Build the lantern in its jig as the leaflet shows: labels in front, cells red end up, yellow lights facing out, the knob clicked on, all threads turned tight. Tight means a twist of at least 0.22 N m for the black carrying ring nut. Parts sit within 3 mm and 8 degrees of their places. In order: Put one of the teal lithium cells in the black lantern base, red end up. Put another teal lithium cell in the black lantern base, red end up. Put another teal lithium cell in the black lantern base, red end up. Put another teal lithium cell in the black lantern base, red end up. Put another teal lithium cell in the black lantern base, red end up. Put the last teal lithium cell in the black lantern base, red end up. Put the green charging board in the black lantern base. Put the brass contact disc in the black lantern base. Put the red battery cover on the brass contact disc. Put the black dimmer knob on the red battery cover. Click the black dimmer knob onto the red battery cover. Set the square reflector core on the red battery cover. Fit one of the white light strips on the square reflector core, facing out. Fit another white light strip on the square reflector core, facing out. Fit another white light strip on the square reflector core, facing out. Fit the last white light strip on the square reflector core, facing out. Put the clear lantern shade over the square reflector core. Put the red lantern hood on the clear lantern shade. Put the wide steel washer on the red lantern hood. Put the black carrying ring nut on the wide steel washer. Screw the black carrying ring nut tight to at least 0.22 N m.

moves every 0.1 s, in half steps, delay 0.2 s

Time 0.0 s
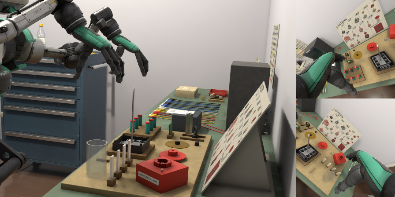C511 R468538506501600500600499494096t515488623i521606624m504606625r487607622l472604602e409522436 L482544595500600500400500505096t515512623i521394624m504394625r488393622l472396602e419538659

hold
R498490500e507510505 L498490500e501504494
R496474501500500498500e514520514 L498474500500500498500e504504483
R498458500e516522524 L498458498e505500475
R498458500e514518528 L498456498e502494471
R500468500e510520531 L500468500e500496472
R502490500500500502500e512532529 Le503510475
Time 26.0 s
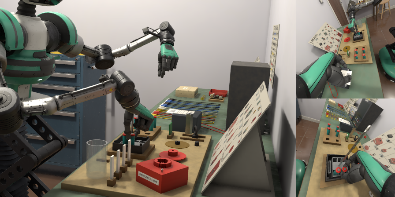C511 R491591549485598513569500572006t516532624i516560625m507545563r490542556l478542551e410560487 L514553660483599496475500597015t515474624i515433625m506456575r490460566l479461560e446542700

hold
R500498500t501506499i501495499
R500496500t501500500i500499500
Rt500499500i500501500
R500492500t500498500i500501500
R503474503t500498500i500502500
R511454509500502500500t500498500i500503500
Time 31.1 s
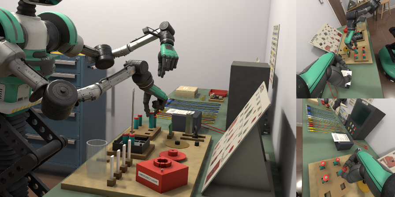C511 R507584608490598517586500552004t515532624i516560625m506544569r491540560l479540555e437559524 L514553660484599496475500597015t515474624i515433625m506456575r490460566l479461560e445541700

R522476407500478500500m500500497r499501498l500501498
R521488388500474500500
R514492382500472500500m500501497r500501499l500501498
R500492382500472500500
R484492385501472502500r500501499
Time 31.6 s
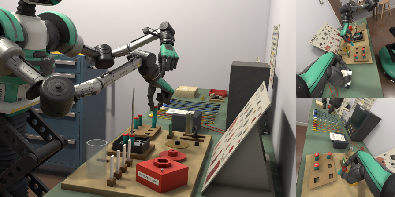C511 R510576590488598515577500564004t515532624i516560625m506544565r490541557l478541552e437555515 L514553660483599496475500597015t515474624i515433625m506456575r490460566l479461560e445542700

R466492389499472503500
R453492393498472501500
R445500400498472501500r500502499
R445516408501474502500
R457536432501482502500
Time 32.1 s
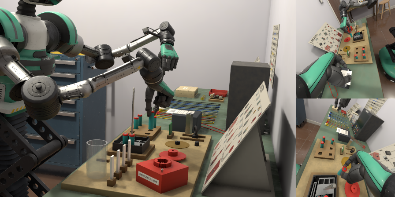C511 R507575564485598512562500579005t515532624i516560625m506545563r490541556l478542551e429554500 L514553660483599496475500597015t515474624i515433625m506456575r490460566l479461560e445542700

R476550464499490503500e472510480
R491546490499496503500
hold
R501506502
hold
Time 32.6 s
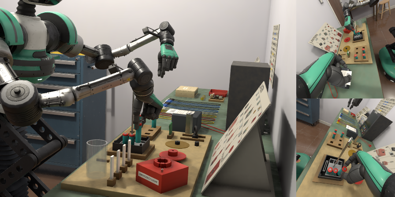C511 R497583547482598509548501588005t515532624i516560625m506545563r490543556l478542551e420556492 L513553660483599496475500597015t515474624i515433625m506456575r490460566l479461560e446542700

hold
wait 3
R501502502
R501504502
R501508502
R500512500
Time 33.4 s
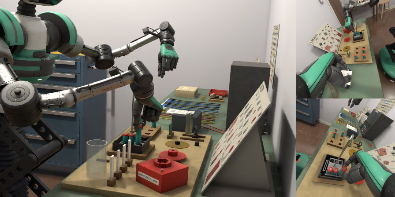C511 R497584547482598509548501588005t515532624i516560625m506545563r490543556l478542551e420556492 L514553660483599496475500597015t515474624i515433625m506456575r490460566l479461560e446542700

R500520500
R498526501
R498528501
R500526500
R500516500
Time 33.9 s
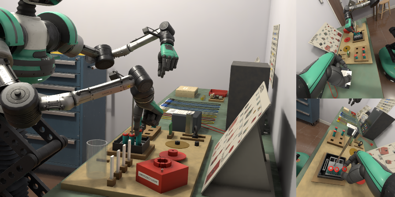C511 R497588547482598509548501588005t515532624i516560625m506545563r490543556l478542551e420558493 L514553660483599496475500597015t515474624i515433625m506456575r490460566l479461560e446542700

hold
hold
hold
Rt501506499i500495499 L497510484500490500500
R500498500t500499500i500499500 L494522468498480501500
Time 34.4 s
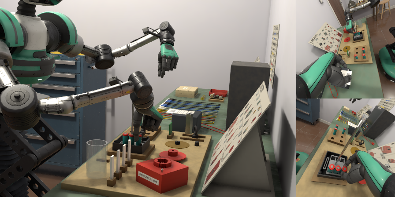C511 R497591547482598509548501588005t515532624i516560625m506545563r490543556l478542551e419559493 L514553660483599496475500597015t515474624i515433625m506456575r490460566l479461560e446542700

R500496500i500501500 L492536450499470503500
R499492498t500498500i500501500 L492540442499464503500
R499476496t500498500i500502500 L492546435498462501500
R494456489t500498500i500503500 L492546435498460501500
R483444466499504498500t500497500i500504500m500500501 L492546435498460501500
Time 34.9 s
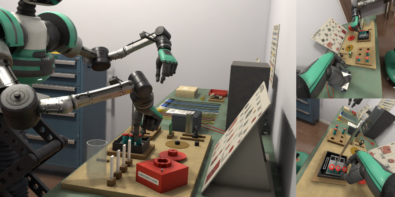C511 R497591547482598509548501588008t515530624i516562626m506545563r490543556l478542551e419559493 L513559651483598493458500591015t515474624i515433625m506456575r490460566l479461560e441545702

R471446438499506498500t500498500m500500502r500499502l500499501 L490546436498460501500
R462452416500508500500i499502500m500499507r500498506l500498505 L489546434498460501500
R460456410500508500500m500499504r500498504l500498504 L489546434498460501500
R457458407500508500500m500499507r500498506l501498504 L492548435498460501500
R458458409500508500500m500500505r500499505l501499503 L491550440498462501500
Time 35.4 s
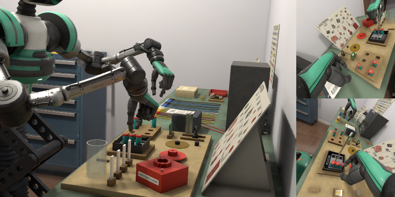C511 R492579537484598509552500586013t515527624i516566626m506544566r490542558l478540553e414555486 L511571635486598487429499571015t515474624i515433625m506456575r490460566l479461560e435550703

R458460409500508500500m500500505 L494550456497472499500
R460460408500508500500l500500502e445462459 L496548474499484498500
R460458408498508501500r500500501 L499532490
R458458409498510501500l500500501 L499514498
R458460409498510501500l500500501
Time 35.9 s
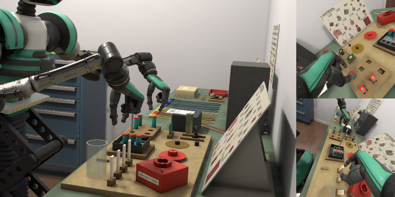C511 R482569513486598510558500582013t515527624i515567626m507543574r490540565l479539558e399548474 L510583623490598482413500549015t515474624i515433625m506456575r490460566l479461560e433557699

R458460409500508500500
R460458408500508500500
R461460412500508500500
R468468428498506501500
R477478449498504501500
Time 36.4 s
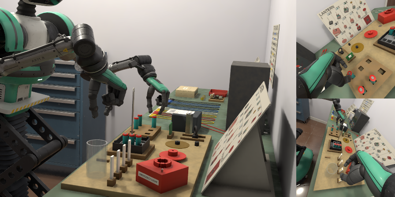C511 R472558490487599511564500577013t515527624i515567626m507543574r490540566l478539559e386538467 L510585622490598482413500549015t515474624i515433625m506456575r490460566l479461560e433558699

R488488475
R495494491
hold
hold
hold
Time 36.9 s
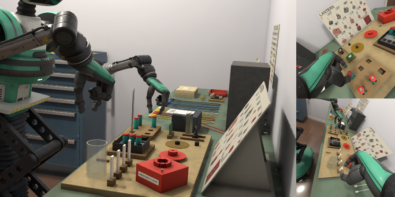C511 R466553479488599511567500575013t515527624i515567626m507543574r490540566l478539559e381533466 L510585622490598482413500549015t515474624i515433625m506456575r490460566l479461560e433558699

L496512499
L491526499
L491532499
L496528499
L498518501
hold
